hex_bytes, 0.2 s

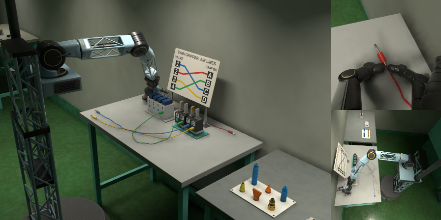R -101 1104 2642, -3 82 57, 96 -13 23, 6, tips 0 -15 158, 30 125 157, 0 14 160, -30 125 157. Base. Camera 1116, 0 41 91, 100 0 0

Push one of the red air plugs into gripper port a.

8137947FA91A7F367EF59800800800800800800800800800800800800800800800
